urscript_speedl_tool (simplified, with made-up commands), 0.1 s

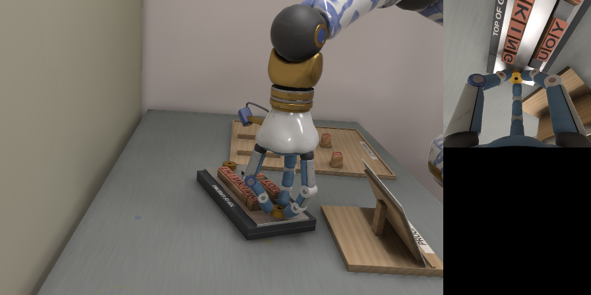R 108 300 639, 1 100 0, 98 -1 18, 19, tips 0 -19 146, 14 8 145, -16 9 146. Base. Camera 347, 2 32 95, 100 -6 0

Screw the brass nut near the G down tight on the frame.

speedl(in_tool([0.000, 0.000, 0.000, 0.00, 0.00, 0.00]), a=5)
rq_move(255)
set_thumb([0.000, 0.000, 0.000])
set_index([0.000, 0.000, 0.000])
set_middle([0.007, -0.011, -0.010])
set_base([0.000, 0.000, 0.00])
